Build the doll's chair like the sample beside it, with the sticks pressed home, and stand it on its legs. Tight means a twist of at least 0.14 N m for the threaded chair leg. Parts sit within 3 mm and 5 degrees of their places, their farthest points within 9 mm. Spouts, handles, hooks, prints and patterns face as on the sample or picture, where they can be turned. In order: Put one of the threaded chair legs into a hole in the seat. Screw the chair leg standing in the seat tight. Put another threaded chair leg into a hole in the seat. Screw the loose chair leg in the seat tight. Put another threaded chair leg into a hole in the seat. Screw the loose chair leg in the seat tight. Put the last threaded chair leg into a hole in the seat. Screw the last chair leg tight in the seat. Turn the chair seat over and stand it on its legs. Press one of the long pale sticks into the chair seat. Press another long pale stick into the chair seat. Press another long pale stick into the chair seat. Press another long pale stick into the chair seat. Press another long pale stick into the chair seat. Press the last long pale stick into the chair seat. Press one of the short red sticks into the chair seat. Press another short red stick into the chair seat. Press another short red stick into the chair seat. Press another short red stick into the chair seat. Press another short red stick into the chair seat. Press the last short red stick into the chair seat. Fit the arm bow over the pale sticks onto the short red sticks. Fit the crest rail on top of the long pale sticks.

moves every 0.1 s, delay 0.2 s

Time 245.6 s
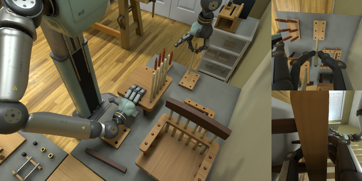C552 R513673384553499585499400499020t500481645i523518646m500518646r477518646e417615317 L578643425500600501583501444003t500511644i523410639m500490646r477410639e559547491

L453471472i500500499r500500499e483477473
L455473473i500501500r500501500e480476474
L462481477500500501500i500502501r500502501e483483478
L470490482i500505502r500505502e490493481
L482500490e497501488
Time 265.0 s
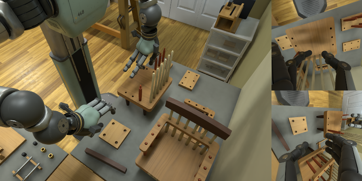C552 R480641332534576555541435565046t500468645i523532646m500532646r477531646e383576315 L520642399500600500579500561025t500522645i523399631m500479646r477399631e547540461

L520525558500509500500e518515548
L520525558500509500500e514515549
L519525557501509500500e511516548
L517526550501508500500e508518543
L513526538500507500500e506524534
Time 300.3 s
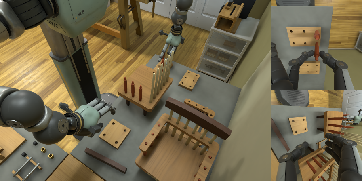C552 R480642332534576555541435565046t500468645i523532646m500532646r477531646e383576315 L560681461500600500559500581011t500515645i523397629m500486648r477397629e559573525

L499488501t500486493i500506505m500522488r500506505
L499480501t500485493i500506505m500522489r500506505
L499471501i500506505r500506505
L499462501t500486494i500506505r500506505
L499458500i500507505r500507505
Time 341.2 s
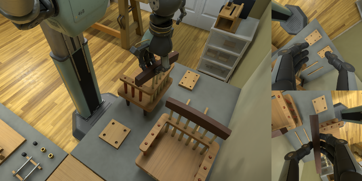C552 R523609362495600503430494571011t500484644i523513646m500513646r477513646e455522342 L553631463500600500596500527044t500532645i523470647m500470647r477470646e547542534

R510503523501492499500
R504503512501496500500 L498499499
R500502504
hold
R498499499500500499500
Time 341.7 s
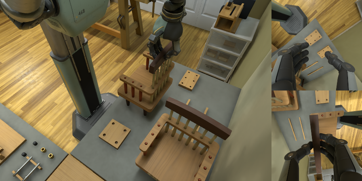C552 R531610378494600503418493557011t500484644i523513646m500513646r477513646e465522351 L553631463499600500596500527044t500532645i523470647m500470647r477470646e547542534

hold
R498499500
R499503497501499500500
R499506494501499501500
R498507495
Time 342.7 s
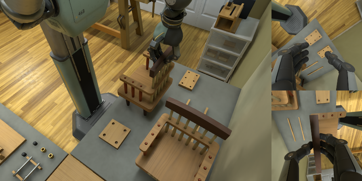C552 R532615377493600504417492556011t500484644i523513646m500513646r477513646e466524350 L553631463499600500596500527044t500532645i523470647m500470647r477470646e547542534

R498504500
hold
hold
hold
hold
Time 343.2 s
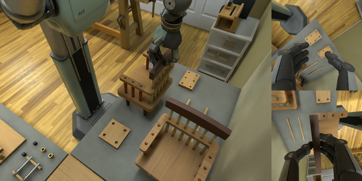C552 R532617377493600504417492556011t500484644i523513646m500513646r477513646e467526349 L553631463499600500596500527044t500532645i523470647m500470647r477470646e547542534

R498499499
R497499498
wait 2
R498500499
R498501499
R498503499
R498504500
R498505500t500529485m500482492
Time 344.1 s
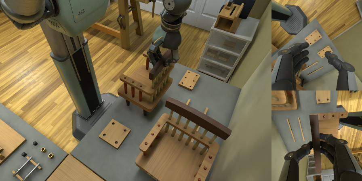C552 R531617376493600504417492556011t500484644i523513646m500513646r477513646e467526348 L553631463499600500596500527044t500532645i523470647m500470647r477470646e547542534

R498504499
R498505499
R498506499
hold
hold
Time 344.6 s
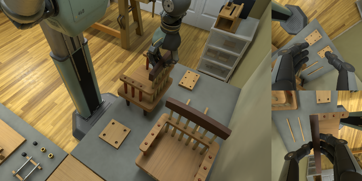C552 R531619376494600504417493556011t500484644i523513646m500513646r477513646e467527348 L553631463500600500596500527044t500532645i523470647m500470647r477470646e547542534

Rt500515493i500491496m500491496r500491496
Rt500499500i500499500m500499500r500499500
Ri500501500m500501500r500501500
hold
Rt500500499i500501500m500501500r500501500
Rt500499500m500501500r500501500
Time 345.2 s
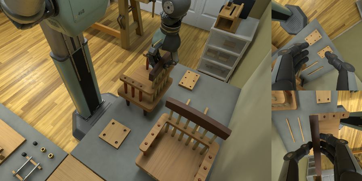C552 R531620376493600504417492556015t500482644i523515647m500515647r477515647e467527348 L553631463499600500596500527044t500532645i523470647m500470647r477470646e547542534

Rt500495500i500505500m500505500r500505500
Rt500490501i500511500m500510500r500510500
Rt500487501i500513500m500512500r500512500
Ri500510500m500510500r500510500
hold
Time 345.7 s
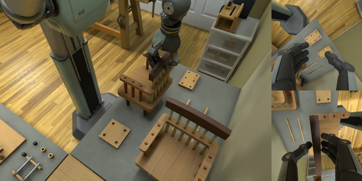C552 R531620376493600504417492556028t500476644i523522647m500522647r477522647e467527348 L553631463499600500596500527044t500532645i523470647m500470647r477470646e547542534

Rt500498500
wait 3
R499498500
R499497500
R498496500
R498494500t500496500i500503500m500504500r500504500
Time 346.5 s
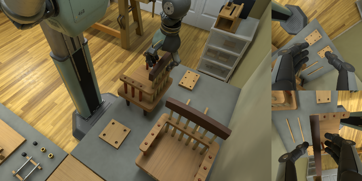C552 R531620376493600504417492556043t500469645i523530647m500530647r477530647e467527348 L553631463499600500596500527044t500532645i523470647m500470647r477470646e547542534

R498489500t500493500i500507500m500507500r500507500
R498482499t500492500i500508500m500508500r500508500
R497476499m500505500
R491476498i500503500
R481478495r500501500e483487499
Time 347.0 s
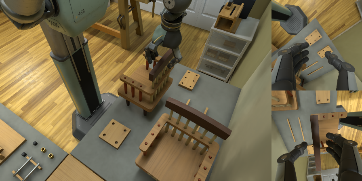C552 R531615376493600504417492556054t500464645i523535647m500535647r477535647e466525349 L553631463499600500596500527044t500532645i523470647m500470647r477470646e547542534

R469483491e474488490
R458488487
R451492484
R450494483e459496480
R451493484e455491488
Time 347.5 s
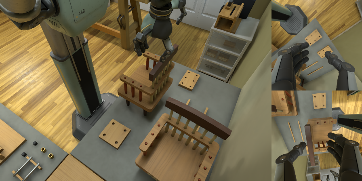C552 R519605373494600504417493556059t500460645i523538647m500537647r477538647e453519344 L553631463499600500596501527044t500532645i523470647m500470647r477470646e547541534

R453493486500500501500e456493491
R461495489e465498491
R472496492e477501493
R484498495
hold
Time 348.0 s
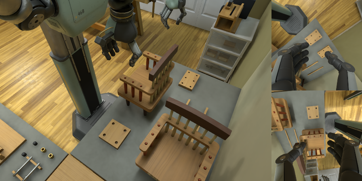C552 R494602364494600504417492556059t500460645i523538647m500537647r477538647e429516335 L553631463499600500596500527044t500532645i523470647m500470647r477470646e547542534

R499499500
hold
hold
hold
hold
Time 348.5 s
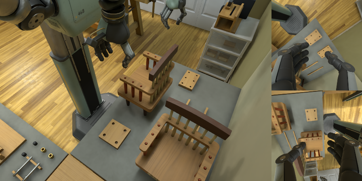C552 R491602363493600504417492556059t500460645i523538647m500537647r477538647e425517334 L553631463499600500596501527044t500532645i523470647m500470647r477470646e547541534

hold
hold
hold
hold
hold
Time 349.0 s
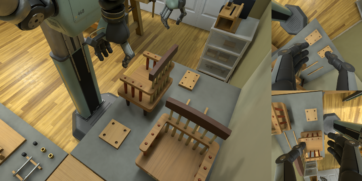C552 R491602363493600504417492556059t500460645i523538647m500537647r477538647e425517334 L553631463500600500596500527044t500532645i523470647m500470647r477470646e547541534

hold
hold
hold
hold
hold
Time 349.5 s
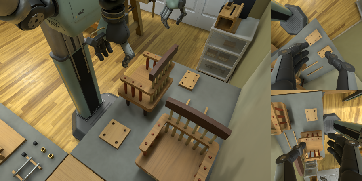C552 R491602363493600504417492556059t500460645i523538647m500537647r477538647e425517334 L553631463499600500596500527044t500532645i523470647m500470647r477470646e547541534

done
